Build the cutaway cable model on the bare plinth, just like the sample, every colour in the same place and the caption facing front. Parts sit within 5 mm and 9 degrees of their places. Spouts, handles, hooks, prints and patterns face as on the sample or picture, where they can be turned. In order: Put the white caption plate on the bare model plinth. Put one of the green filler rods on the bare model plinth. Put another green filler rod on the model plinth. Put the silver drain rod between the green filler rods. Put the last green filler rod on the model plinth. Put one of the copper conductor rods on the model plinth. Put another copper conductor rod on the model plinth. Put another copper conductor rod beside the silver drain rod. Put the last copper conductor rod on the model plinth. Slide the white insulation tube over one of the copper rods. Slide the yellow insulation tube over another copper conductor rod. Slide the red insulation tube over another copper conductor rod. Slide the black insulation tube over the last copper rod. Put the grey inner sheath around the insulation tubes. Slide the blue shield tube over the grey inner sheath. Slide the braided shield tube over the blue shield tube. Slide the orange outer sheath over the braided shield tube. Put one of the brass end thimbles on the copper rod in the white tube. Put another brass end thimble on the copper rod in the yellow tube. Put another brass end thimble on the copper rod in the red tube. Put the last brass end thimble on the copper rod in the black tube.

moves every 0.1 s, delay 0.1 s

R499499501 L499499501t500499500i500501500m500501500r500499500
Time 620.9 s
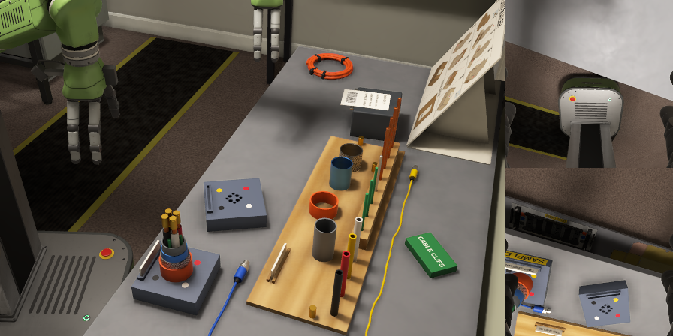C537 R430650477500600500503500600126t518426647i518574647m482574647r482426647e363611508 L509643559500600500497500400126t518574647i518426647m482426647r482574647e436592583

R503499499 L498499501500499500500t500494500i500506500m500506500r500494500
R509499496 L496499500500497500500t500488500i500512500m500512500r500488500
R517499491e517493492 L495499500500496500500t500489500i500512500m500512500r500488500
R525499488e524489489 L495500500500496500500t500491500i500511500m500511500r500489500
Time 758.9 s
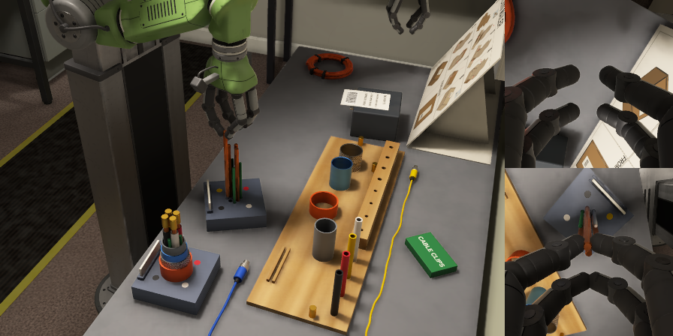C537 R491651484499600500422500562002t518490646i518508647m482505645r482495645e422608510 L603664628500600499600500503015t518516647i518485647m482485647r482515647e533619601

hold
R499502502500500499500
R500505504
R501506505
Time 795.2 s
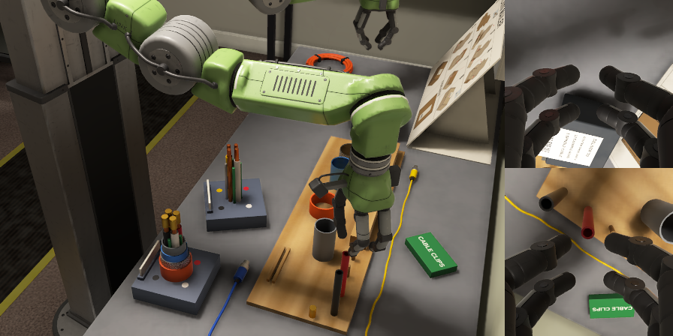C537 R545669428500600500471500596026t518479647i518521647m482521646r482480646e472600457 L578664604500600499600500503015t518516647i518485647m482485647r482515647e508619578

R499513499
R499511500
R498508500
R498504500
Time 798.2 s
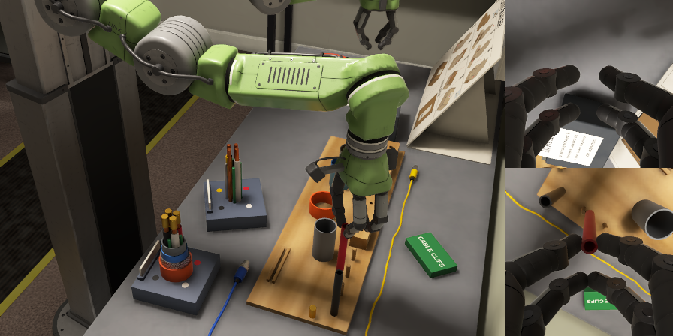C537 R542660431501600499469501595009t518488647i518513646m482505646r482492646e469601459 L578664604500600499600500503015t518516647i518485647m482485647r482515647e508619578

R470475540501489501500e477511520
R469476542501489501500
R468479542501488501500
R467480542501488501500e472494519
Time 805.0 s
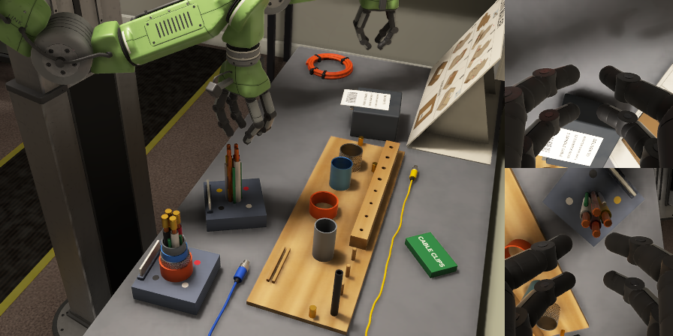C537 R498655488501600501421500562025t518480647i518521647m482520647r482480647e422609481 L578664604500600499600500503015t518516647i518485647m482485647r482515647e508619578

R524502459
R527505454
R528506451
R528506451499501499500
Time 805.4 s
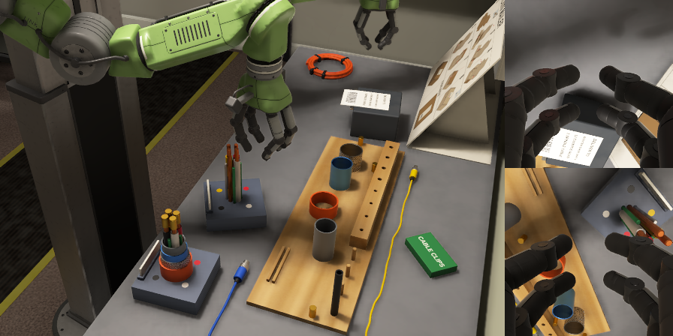C537 R508655472500600501422499562025t518480647i518521647m482520647r482480647e433609478 L578664604500600499600500503015t518516647i518485647m482485647r482515647e508619578

R528507451
R528507451
R528507450
R528506451
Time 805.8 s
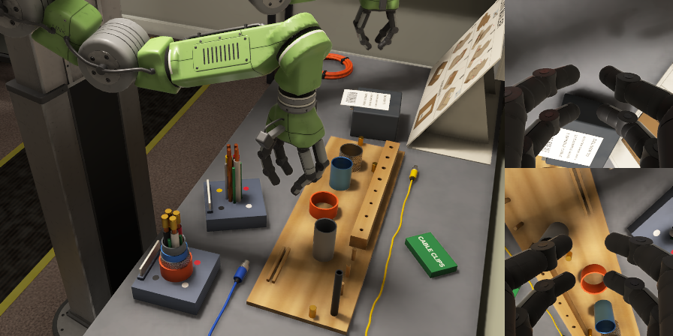C537 R520658451500600501422499563025t518480647i518521647m482520647r482480647e447608471 L578664604500600499600500503015t518516647i518485647m482485647r482515647e508620578

R528506451
R527507453
R524507457
R520508465
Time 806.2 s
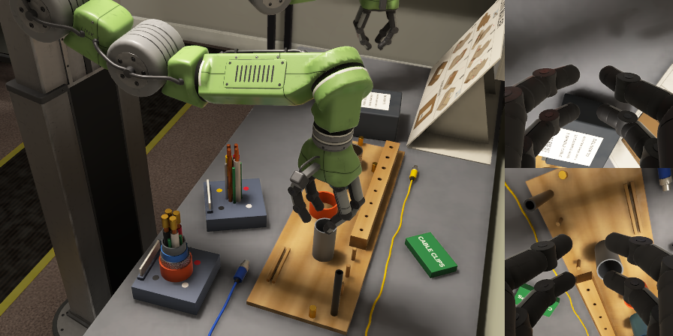C537 R532661431500600501422499563025t518480647i518521647m482520647r482480647e461603460 L578664604500600499600500503015t518516647i518485647m482485647r482515647e508620578

R513513477
R507515487
R502512495
R500507499
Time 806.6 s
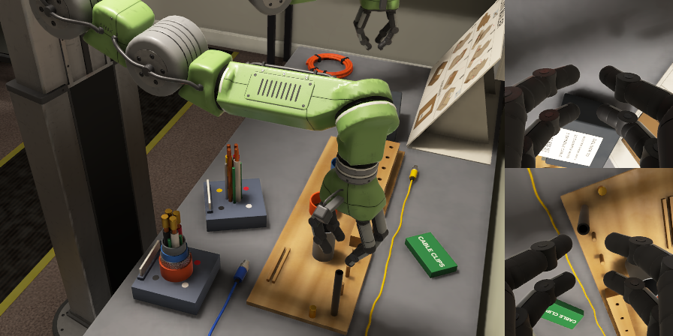C537 R538666420500600501422499563025t518480647i518521647m482520647r482480647e469599453 L578664604500600499600500503015t518516647i518485647m482485647r482515647e508620578

hold
hold
hold
R499504500500501500500
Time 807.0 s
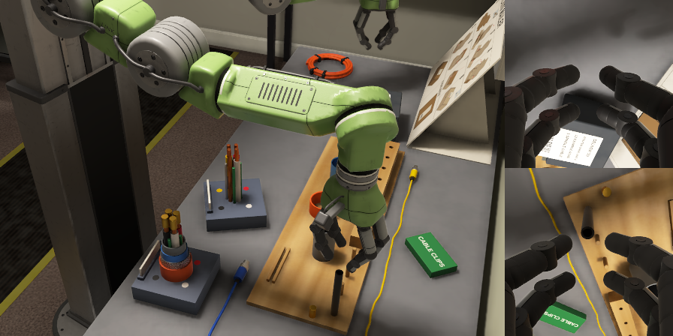C537 R539668419500600500422500563025t518480647i518521647m482520647r482480647e469599453 L578664604500600499600500503015t518516647i518485647m482485647r482515647e508620578

R499509500
R499513500
R499513500
R498512500
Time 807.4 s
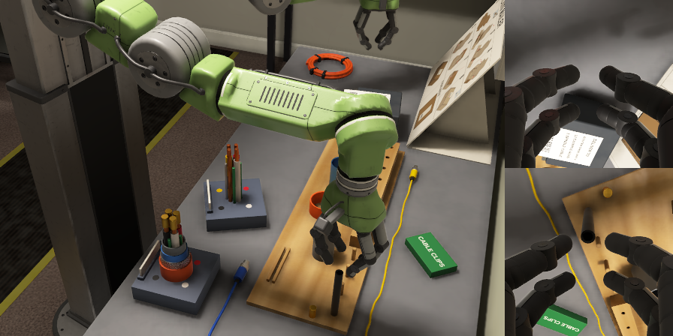C537 R539671419500600500423500563025t518480647i518521647m482520647r482480647e470599453 L578664604500600499600500503015t518516647i518485647m482485647r482515647e508620578

R498508500
R499503500
hold
hold
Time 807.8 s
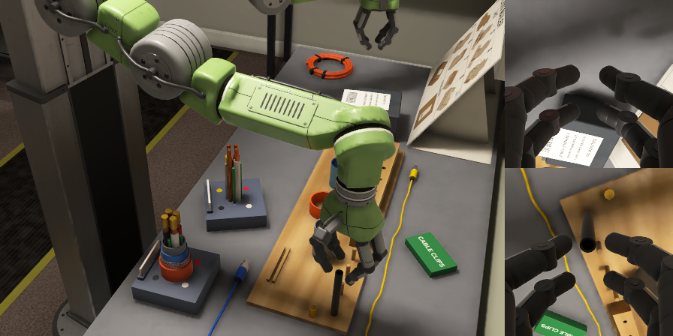C537 R539675419500600500423500563025t518480647i518521647m482520647r482480647e470600453 L578664604500600499600500503015t518516647i518485647m482485647r482515647e508620578

hold
Rt500505500i500494500m500495500r500505500
hold
Rt500505500i500494500m500495500r500505500
Rt500505500i500494500m500494500r500505500
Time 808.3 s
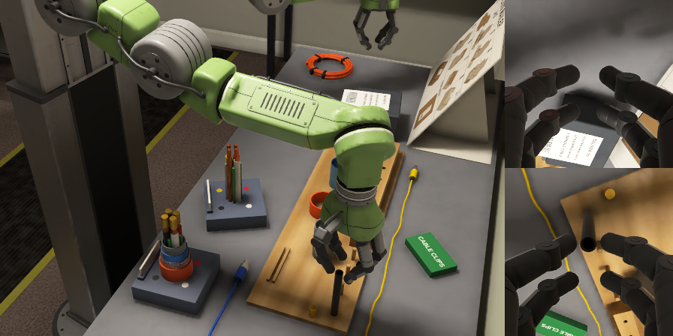C537 R539675419500600500423500563017t518484647i518517647m482517647r482483647e470600453 L578664604500600499600500503015t518516647i518485647m482485647r482515647e508620578

Rt500505500i500494500m500495500r500505500
Rt500505500i500494500m500495500r500505500
Rt501500500i500499499m500494500r500505500
Rt500499500i500499499m500494500r500505500
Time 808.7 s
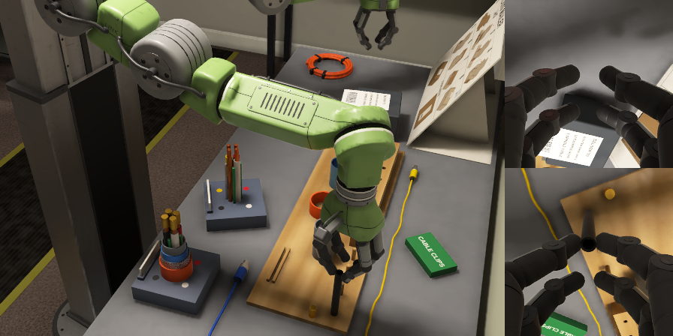C537 R539675419500600500423500563009t518487647i518513648m482511647r482489647e470600453 L578664604500600499600500503015t518516647i518485647m482485647r482515647e508620578

Rm500494500r500505500
Rr500505500
Rt500505498i500493498m500495498r500504498
Rt500506498m500496497
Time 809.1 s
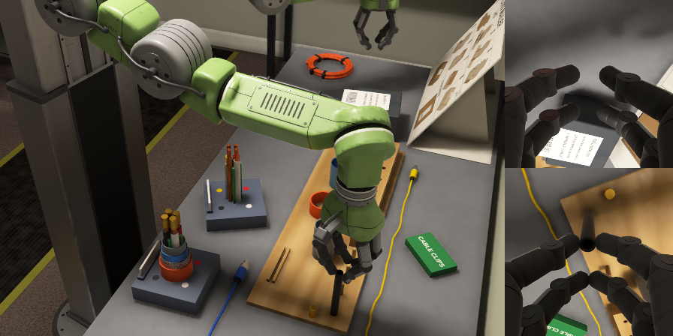C537 R539675419500600500423500563011t518486647i518513647m482507647r482493647e470600453 L578664604500600499600500503015t518516647i518485647m482485647r482515647e508620578

R498498500t500506498m500495497r500504497
R498495500i500493498
R498488499
R499480499500500500500i500493497
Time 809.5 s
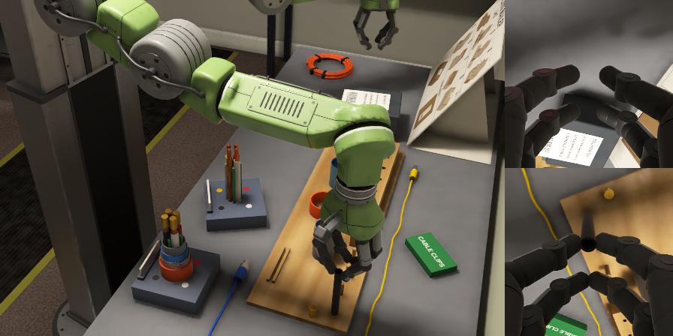C537 R539675420500600500423500563008t518488647i518512647m482506646r482493646e470600453 L578664604500600499600500503015t518516647i518485647m482485647r482515647e508620578

R498473502
R496469507
R492470515e493502509
R488475526e488509515
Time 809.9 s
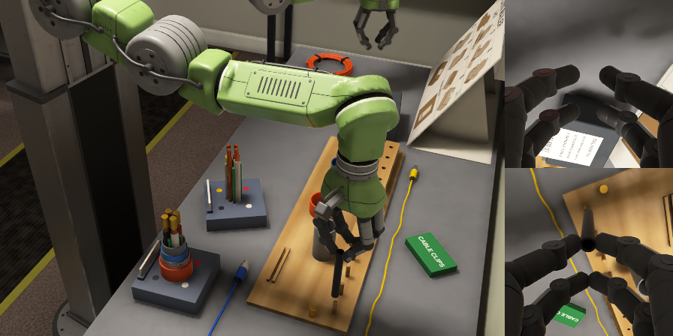C537 R539663421501600500423501563008t518488647i518512647m482506646r482493646e468599454 L578664604500600499600500503015t518516647i518485647m482485647r482515647e508620578

R483479535e484510519
R481480542
R479480545
R477480546
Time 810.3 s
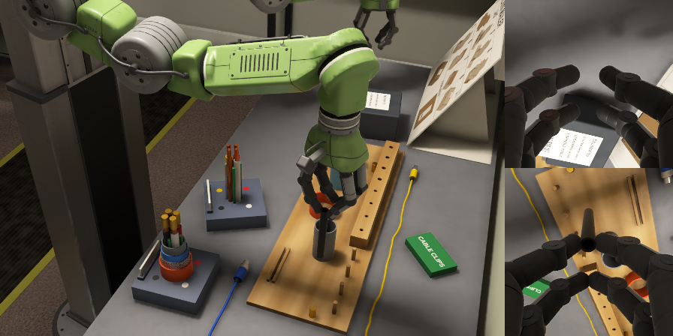C537 R533655434501600500423501563008t518488647i518512647m482506646r482493646e461603462 L578664604500600499600500503015t518516647i518485647m482485647r482515647e508619578

R477479546501499501500
R477479545
R476480544
R475480544
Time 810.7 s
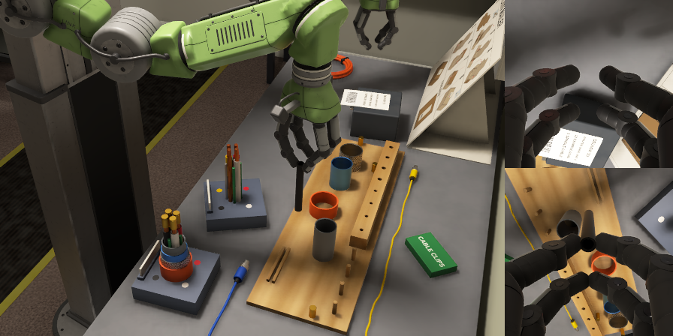C537 R523645456501600499422501563008t518488647i518512647m482506646r482493646e451603471 L578664604500600499600500503015t518516647i518485647m482485647r482515647e508619578

R474480544e476483515
R472480543
R470480541
R469481538e476490509
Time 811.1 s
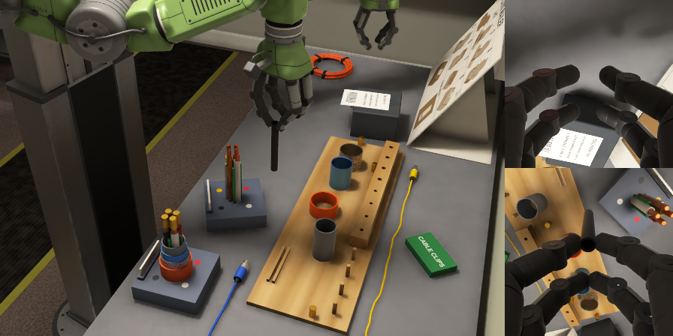C537 R512636474501600500422501563008t518488647i518512647m482506646r482493646e440598478 L578664604500600499600500503015t518516647i518485647m482485647r482515647e508619578

R470485533e478496507
R471490526e479497504
R474496517e480500502
R477503510e482503500
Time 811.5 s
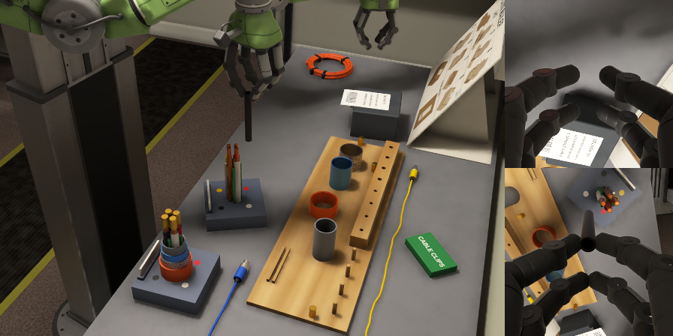C537 R502631485501600500422501563008t518488647i518512647m482506646r482493646e429595481 L578664604500600499600500503015t518516647i518485647m482485647r482515647e508619578

R482507505e486503500
R488507502
R493505501
R496503500i499493497
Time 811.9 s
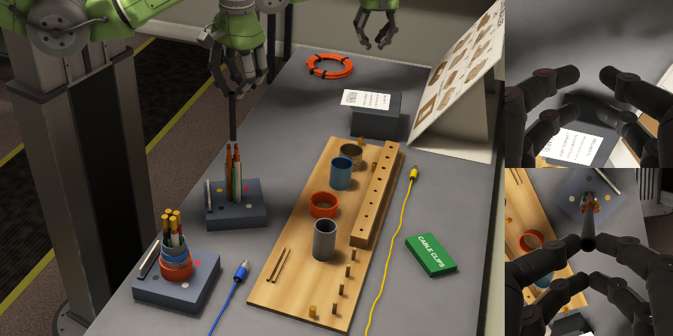C537 R495633488500600500422500563008t518488647i518512647m482506646r482493646e423597481 L578664604500600499600500503015t518516647i518485647m482485647r482515647e508619578

Ri499493497
R498500499500499500500i499493497
Ri499493498
Ri499493498
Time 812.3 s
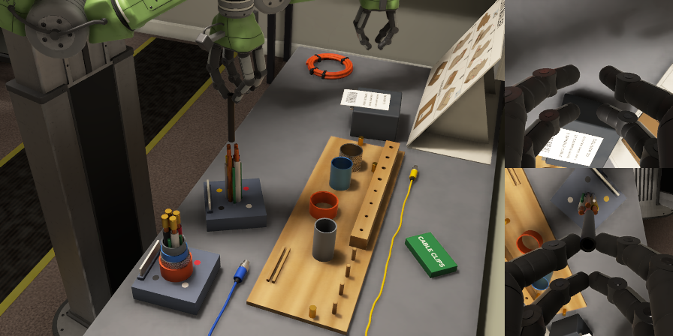C537 R494633488500600500422500562008t518488647i518512647m482506646r482493646e422597481 L578664604500600499600500503015t518516647i518485647m482485647r482515647e508619578

Ri499493498
R498500499i498493497
R496502497499500499500i498493497
R495504495i498493497
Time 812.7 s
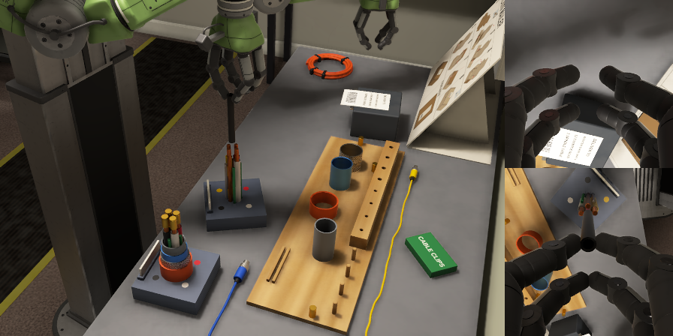C537 R494634488500600500421500562008t518488647i518512647m482506646r482493646e422598481 L578664604500600499600500503015t518516647i518485647m482485647r482515647e508619578

R495505495i498493497
R496506496i498493497
R497506498i498493497
R499506500i498493498
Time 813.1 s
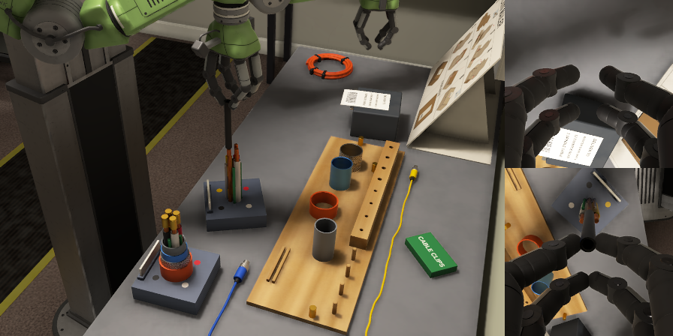C537 R493636486501600499421501562008t518488647i518512647m482506646r482493646e420600480 L578664604500600499600500503015t518516647i518485647m482485647r482515647e508619578

R499506500i498493498
R498508500i498493498
R498510499i498493497
R498514499i498493497
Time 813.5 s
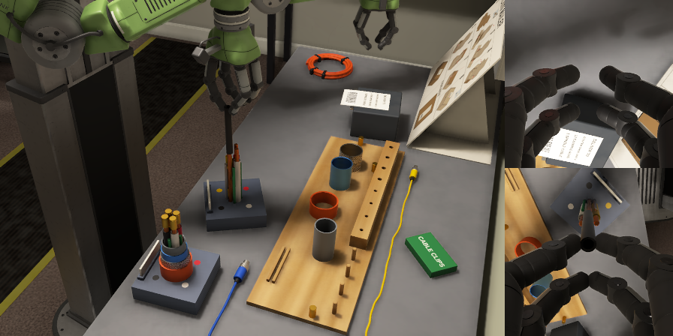C537 R493639486501600499421501562008t518488647i518512647m482506646r482493646e420602480 L578664604500600499600500503015t518516647i518485647m482485647r482515647e508619578

R498519500i498493497e496508500
R498524500i498493497e494507500
R498528500i498493497e494509500
R498530499i498493497e495514500 Le501501500
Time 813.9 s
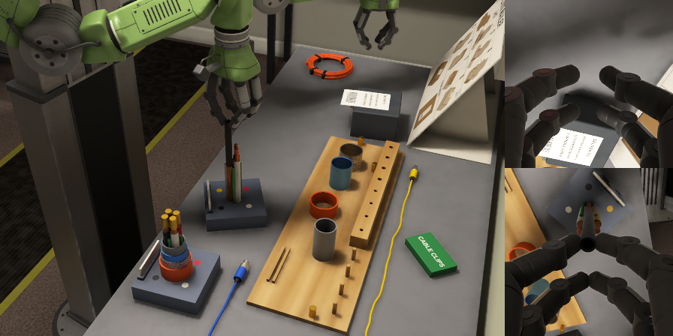C537 R493648486501600499421501562008t518488647i518512647m482506646r482493646e418605480 L578664604500600499600500503015t518516647i518485647m482485647r482515647e508619578

R498530499i498493498
R498528499i498493498
R498526499i498493498
R499522499i498493497
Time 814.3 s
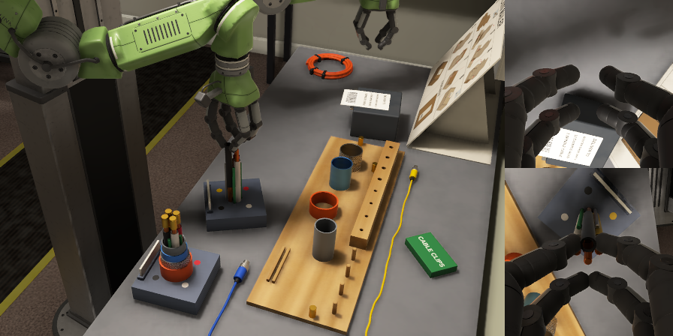C537 R492661486500600499421501562008t518488647i518512647m482506646r482493646e416611480 L578664604500600499600500503015t518516647i518485647m482485647r482515647e508620578

R499518500i498493497
R498513500i498493497
R498510500i498493497
R498506500i498493497
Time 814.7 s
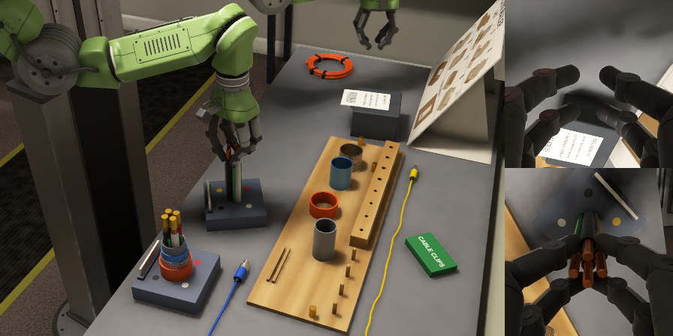C537 R492668486501600499421501562008t518488647i518512647m482506646r482493646e415614480 L578664604500600499600500503015t518516647i518485647m482485647r482515647e508620578

Ri497493497
Ri497493498
Ri497493498
Ri497493498
Ri497493497
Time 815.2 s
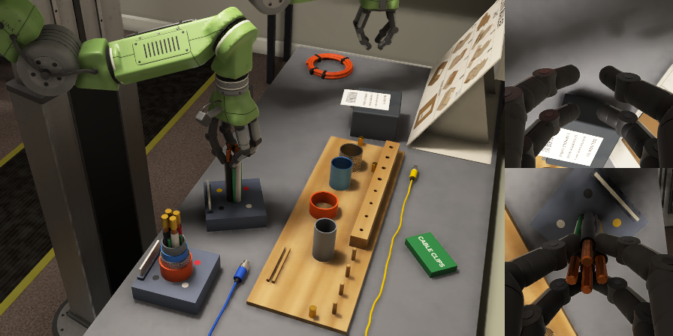C537 R492669486501600499421501562008t518488647i518512647m482506646r482493646e415615480 L578664604500600499600500503015t518516647i518485647m482485647r482515647e508620578

Ri497493497
R499501499i497493497
Ri497493498
Ri497493498
R499500500i497494498
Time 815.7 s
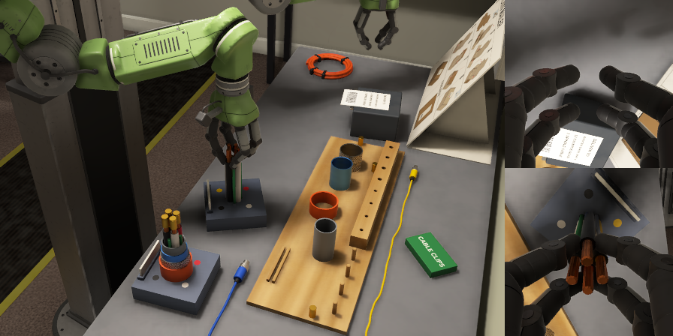C537 R492669486501600499421501562008t518487647i518512646m482506646r482493646e415615480 L578664604500600499600500503015t518516647i518485647m482485647r482515647e508620578

Ri497493498
Rt500504499i498495499m500497499r500503499
Rt500501500i499498500m500499500r500501500
Rt500499500i500501500m500501500r500499500
Rt500499500m500501500r500499500
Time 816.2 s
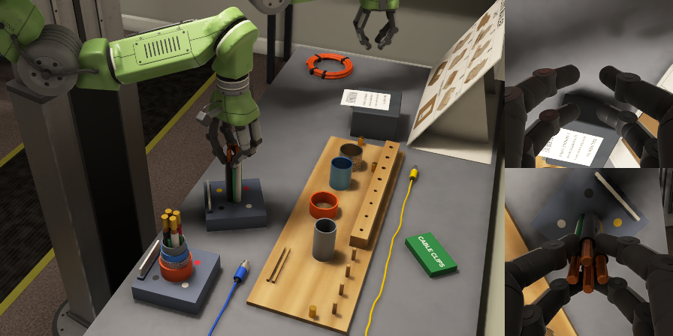C537 R492669486501600499421501562009t518487647i518512647m482506647r482493646e415615480 L578664604500600499600500503015t518516647i518485647m482485647r482515647e508620578

Rt500498500i500502500m500502500r500498500
Rt500498500i500503500m500503500r500497500
Rt500495499i500507500m500508500r500492500
Rt500490499i500514500m500515500r500487500
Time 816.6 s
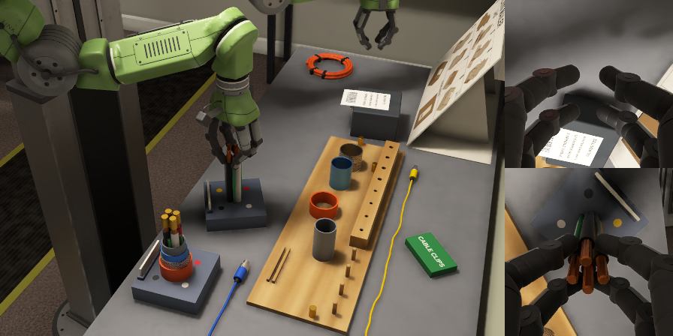C537 R492669486501600499421501562012t518485647i518513646m482508647r482491646e415615480 L578664604500600499600500503015t518516647i518485647m482485647r482515647e508620578

Rt500487499i500520500m500518500r500483500
Rt500492500i500515500
Ri500505500
Ri500498500
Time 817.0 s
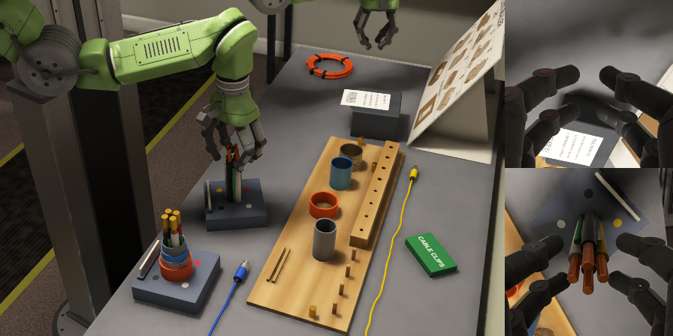C537 R492669486501600499421501562043t518472646i518531646m482526647r482474646e415615480 L578664604500600499600500503015t518516647i518485647m482485647r482515647e508620578

hold
hold
R499498500
R499495500
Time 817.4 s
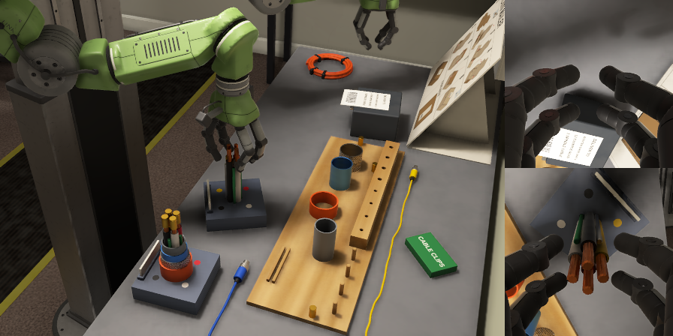C537 R492669486501600499421501562040t518472647i518528646m482528647r482472646e415615480 L578664604500600499600500503015t518516647i518485647m482485647r482515647e508620578

R499491500
R498483499
R499476499
R501471497500502500500
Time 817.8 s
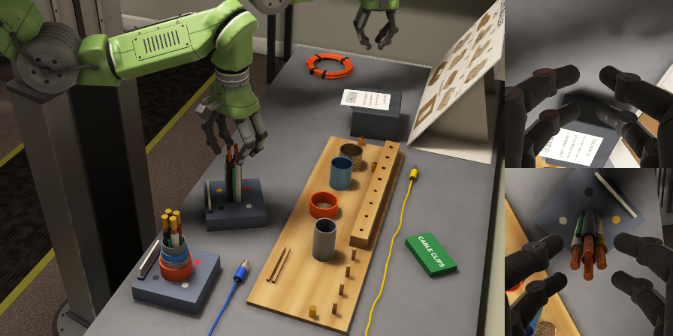C537 R492665486501600499421501562040t518472647i518528646m482528647r482472646e415613480 L578664604500600499600500503015t518516647i518485647m482485647r482515647e508620578

R505471495500504500500
R512479490500507500500
R520488484500510500500
R526498477500513501500
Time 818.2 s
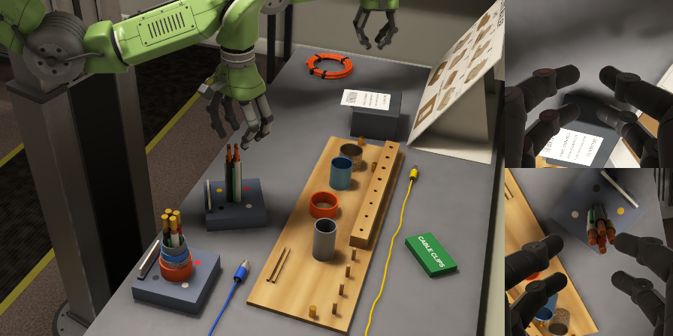C537 R496654483501600499426501568040t518472647i518528646m482528647r482472646e419609480 L578664604500600499600500503015t518516647i518485647m482485647r482515647e508620578

R531506474500516500500
R534512471500518500500
R534516470500519500500
R534517470500519499500
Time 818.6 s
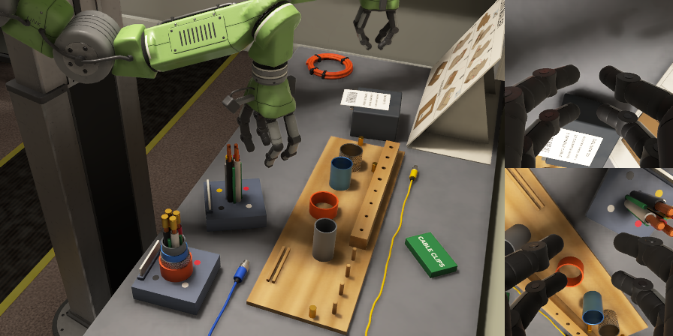C537 R510657472499600500444500583040t518472647i518528646m482528647r482472646e433608479 L578664604500600499600500503015t518516647i518485647m482485647r482515647e508620578

R534517470500519499500
R533517470499518499500
R532517471499518499500
R529517474499516498500
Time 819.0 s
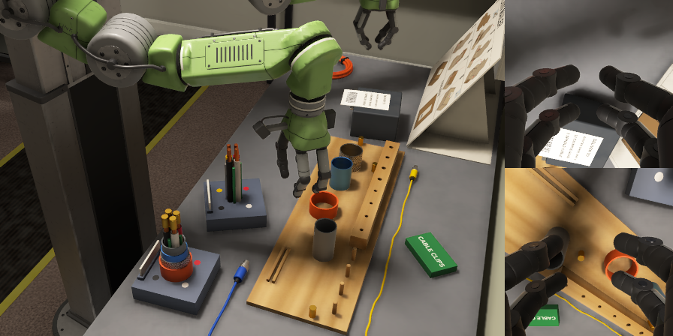C537 R525665459498600500468499595040t518472647i518528646m482528647r482472646e448607474 L578664604500600499600500503015t518516647i518485647m482485647r482515647e508620578

R524517478499514498500
R516518485499509499500
R508517491499505499500
R502513497
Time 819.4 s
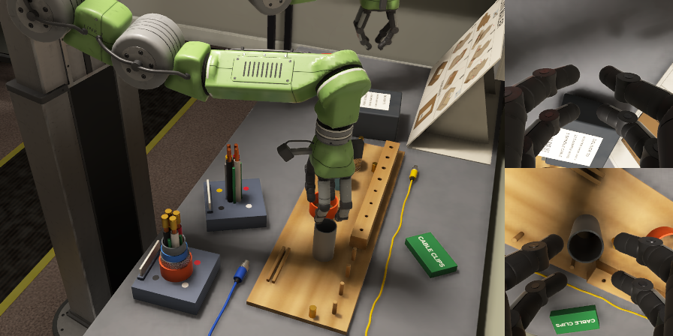C537 R534672451499600500485500599040t518472647i518528646m482528647r482472646e459605469 L578664604500600499600500503015t518516647i518485647m482485647r482515647e508620578

R500508499
R499503500500500499500
hold
hold
